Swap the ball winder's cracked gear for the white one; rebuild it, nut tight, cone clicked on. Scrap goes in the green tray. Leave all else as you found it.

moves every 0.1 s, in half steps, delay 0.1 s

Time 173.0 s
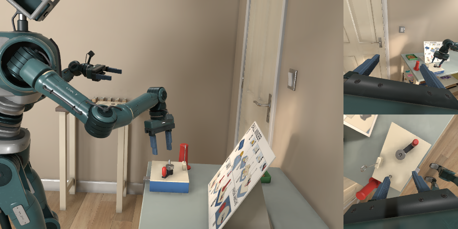C512 R496613603516599498430510429060e449571541 L436555715596507472471517406110e323592711

R487494536497464489500
R495496538497464489500
R500496542497464489500
R508496542497466489500
R511498541497466489500
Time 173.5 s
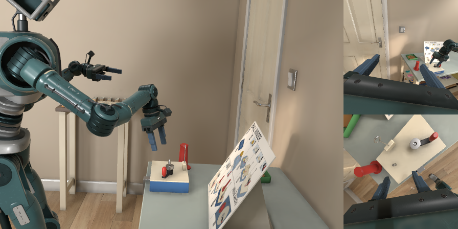C512 R494612612526597502456514411060e450570543 L436555715596507472471517406110e323592711

R512500543497466489500
R512498543497464489500
R513498541497464489500
R516498538497464489500
R523498536498466487500
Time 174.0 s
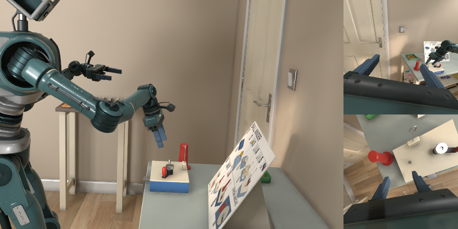C512 R498611623533594509488514402060e453568549 L436555715596507472471517406110e323592711

R528498533498466487500
R532496526497464489500
R535496523497464489500
R537496522497466489500
R539494522498466487500
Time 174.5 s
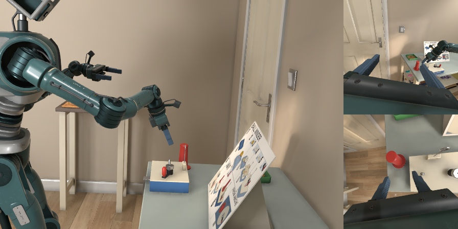C512 R505611631539590518521510403060e454566553 L436555715596507472471517406110e323592711

R539494522498464487500
R538496520497464489500
R536496519497466489500
R534496520497468489500
R526496516498474491500
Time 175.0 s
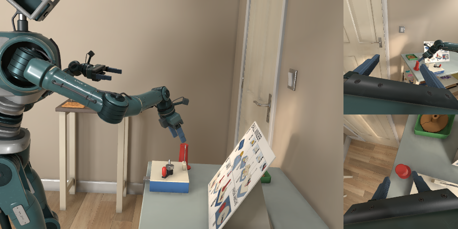C512 R516609637541587528552503414060e456563556 L436555715596507472471517406110e323592711

R518496510500484494500
R509498505499492496500
hold
R499500502500500500500
hold
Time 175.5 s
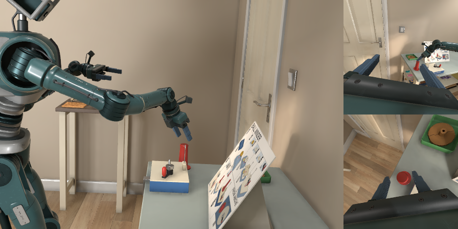C512 R520609639541585533563499423060e457561558 L436555715596507472471517406110e323592711

hold
hold
R502518501
R505536504
R509556505
R510564507
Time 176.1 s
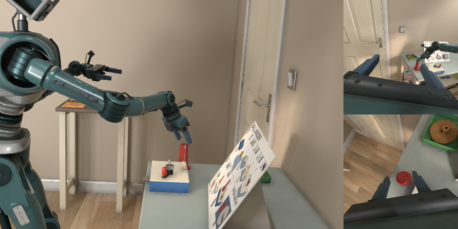C512 R520614640541585533563500422060e456563559 L436555715596507472471517406110e323592711

R508564507
R507556506
R507546504
R505538504
R503522503
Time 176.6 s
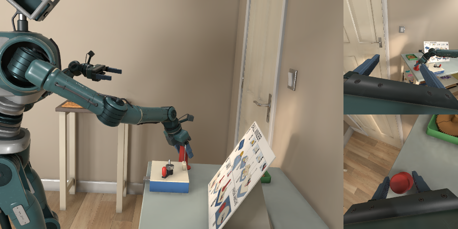C512 R522629641541585533563500422060e454568566 L436555715596507472471517406110e323592711

hold
hold
R500498500500500500463
hold
hold
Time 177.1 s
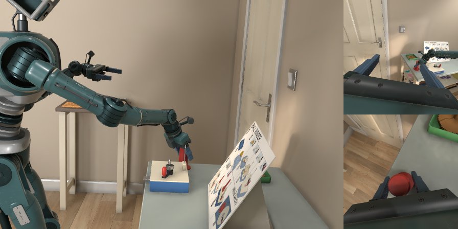C512 R523631642541585533563499422052e453569567 L436555715596507472471517406110e323592711

R500500500
hold
hold
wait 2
R500486500
R500468500
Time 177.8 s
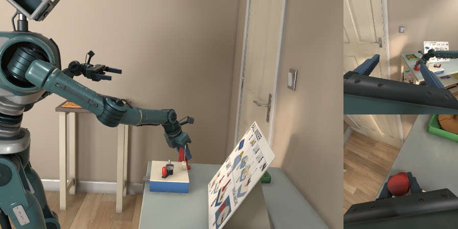C512 R523631642541585533563499422036e453568567 L436555715596507472471517406110e323592711

R500452500
R497448497
R490452493499502502500
R479458487499504502500
R455466476500504500500
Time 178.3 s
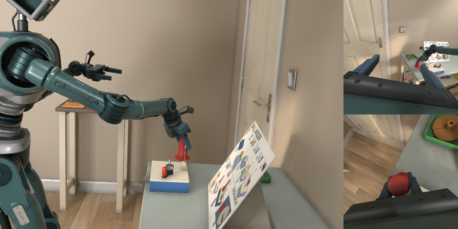C512 R521618641541585532562500422036e455565563 L436555715596507472471517406110e323592711

R436472464500506500500
R425476457500506500500
R427476459499504502500
R443484468499504502500
R460488480
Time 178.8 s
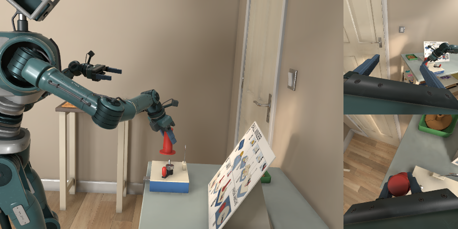C512 R503610631543585530558500419036e453565544 L436555715596507472471517406110e324592711

R480496490
hold
R500500500
hold
hold
R508502486
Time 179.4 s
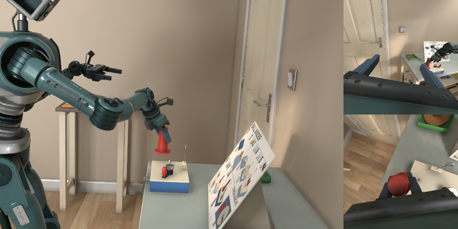C512 R501610630543585530558500418036e453565542 L436555715596507472471517406110e323592711

R517504470
R526508456
R529508452
R528506454
R522504463
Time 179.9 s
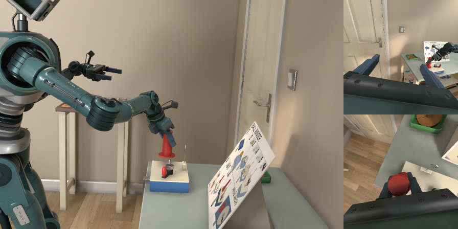C512 R506611620543585530558500418036e451564537 L436555715596507472471517406110e323592711

R512504481
R504502493
hold
hold
R500502500
R500506500
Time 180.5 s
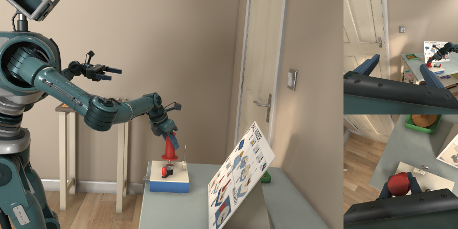C512 R508612616543585530558500418036e450564534 L436555715596507472471517406110e323592711

R500510500
R500512500
R499512502
R499510502
R499510502
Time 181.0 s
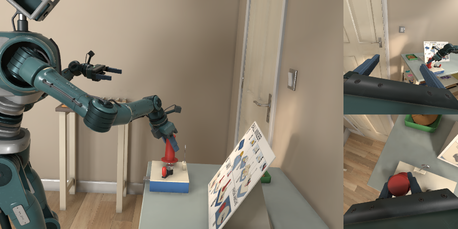C512 R508615616542586530558500418036e450565534 L436555715596507472471517406110e323592711

R499510502
R499510502
R500510500
R500510500
R499510502
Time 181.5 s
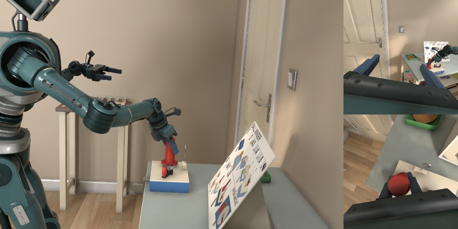C512 R508617616543585530558500419036e449566534 L436555715596507472471517406110e323592711

R499510502
R499510502
R499512502
R500500500
hold
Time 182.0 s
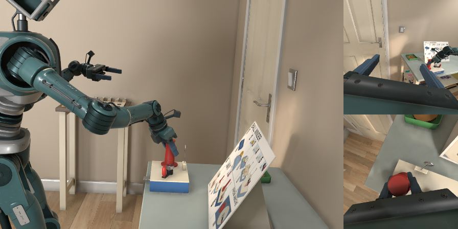C512 R508619616543585530558499418036e449567534 L436555715596507472471517406110e323592711

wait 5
R499504502
R499508502
R499512502
R499516502
R499520502
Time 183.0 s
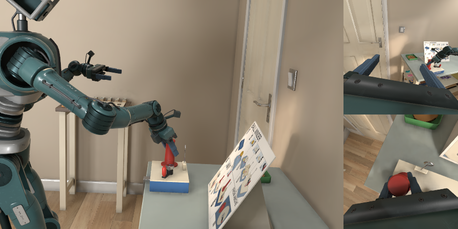C512 R508619616543585530558499418036e449567534 L436555715596507472471517406110e323592711

R499524502
R499528502
R499532502
R499538502
R504502501500500500500
